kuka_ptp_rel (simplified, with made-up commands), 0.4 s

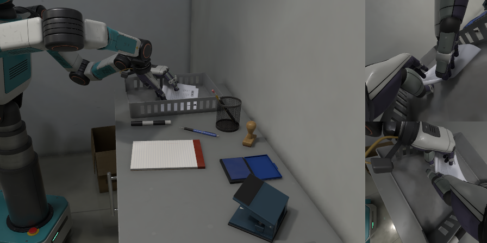R joints 115 11 -118 90 109 -49 26, 504 87 793, -37 -17 -91, 60 71 -37, 26, tips 56 104 74, 27 140 92, 5 149 97, -17 141 93, -40 120 81. L joints 20 35 -15 123 10 -55 30, 594 207 788, 53 -6 -85, -84 9 -53, 33, tips 15 -30 122, 22 -84 123, 4 -70 126, -13 -68 120, -30 -75 108. Torso joints 252. Camera 839 -1097 1349, -13 88 -47, 99 15 1

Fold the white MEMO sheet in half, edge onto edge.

R: PTP_REL {A1 -0.10, A2 0.00, A3 0.15, A4 0.02, A5 -0.08, A6 0.07, A7 -0.43}
R: GRIP(25.2)
L: PTP_REL {A1 -0.31, A2 0.12, A3 0.18, A4 0.29, A5 -0.03, A6 -0.03, A7 0.08}
L: GRIP(21.2)
L: SET_index({index_x -0.4, index_y 12.7, index_z -0.6})
L: SET_middle({middle_x -0.1, middle_y 2.8, middle_z -1.8})
L: SET_little({little_x 1.7, little_y 4.8, little_z -0.3})
